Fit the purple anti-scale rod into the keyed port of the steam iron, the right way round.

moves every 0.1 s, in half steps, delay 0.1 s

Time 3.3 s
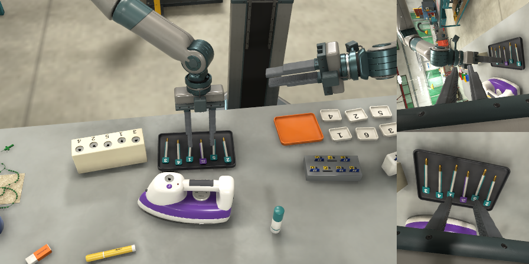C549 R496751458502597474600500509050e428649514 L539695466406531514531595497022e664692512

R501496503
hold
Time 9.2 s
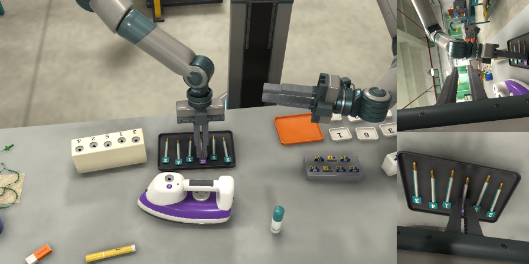C549 R497763457502596474600500508007e431657513 L536702460402500517500600500022e651713518

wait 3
R501486503
R501470503
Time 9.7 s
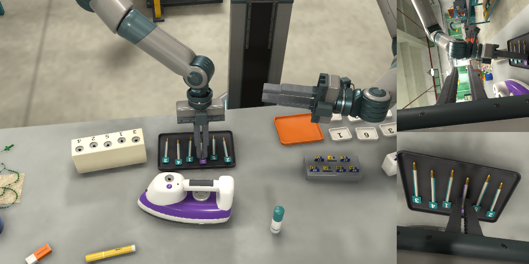C549 R497763457502596474600500508007e431657513 L536702460402500517500600500022e651713518

R499446502e497466501
R498424504500502500500 L498498504
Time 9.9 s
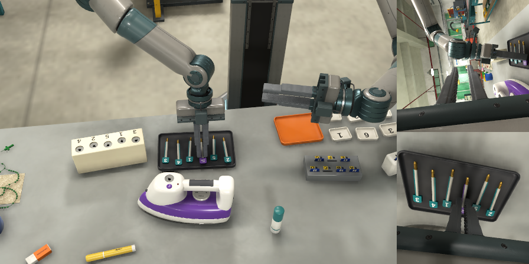C549 R497762457502596474600500508007e430656513 L536702460402500517500600500022e651713518

R494402503500506500500 L490498506
R488388505502512501500 L476498507
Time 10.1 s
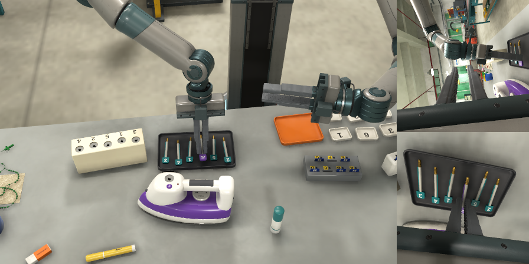C549 R497756457502596473600500508007e430653513 L536702460402500517500600500022e651713518

R486378506503514499500 L455498512e472498485
R483376507503516499500 L435496515500502500500
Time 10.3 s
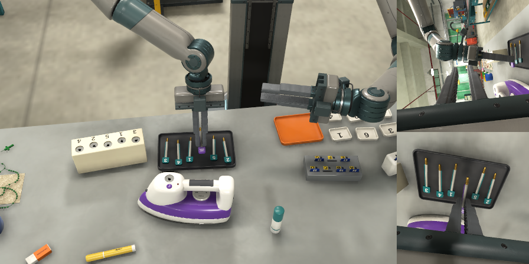C549 R496748457501596473600500505007e428648515 L534702461402500517500600500022e650713518

R481374506501518498500 L415496518
R480374507500518500500e488428523 L398498520
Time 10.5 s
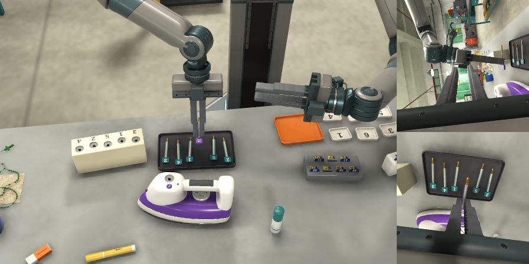C549 R494737458500597474600500501007e426642517 L530702461402500518500600500022e648713517

R480374507500518500500 L391498521
R481378506502518501500 L390498523
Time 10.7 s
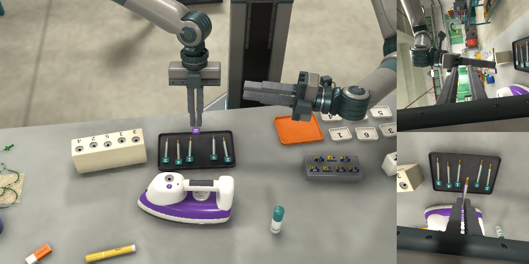C549 R493727458499597474600499495007e424637519 L522702463402499518499600500022e643713515

R486390506502516501500 L402498522
R486404506502514501500 L415498518e443496483
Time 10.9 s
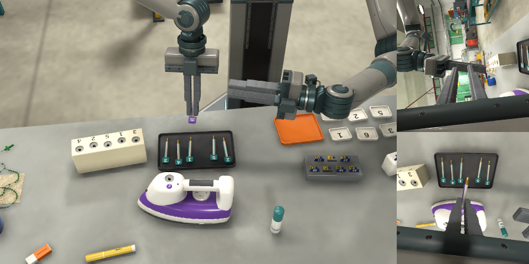C549 R491717459498596474600499490007e423630521 L512702465402500519500600500022e637714514

R491428504500512500500 L438498514e457494486
R494448503 L459498509e471494491
